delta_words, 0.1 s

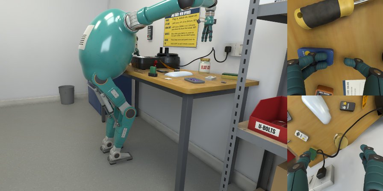R 439 -56 1350, 0 100 0, 2 0 100, 126, tips 0 -72 147, 12 72 147, -12 72 147. L -82 171 1886, 4 100 2, -95 4 -30, 36, tips 0 28 130, 12 -25 129, -12 -24 129. Base. Camera 936, 1 26 97, 100 -3 0

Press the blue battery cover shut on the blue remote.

R right 1 away 2 tipaway 0t500497499i500501500m500501500 L left 4 down 16 tipnear 1 tipleft 2 open 16t500500500i500486510m500483510 B500500500
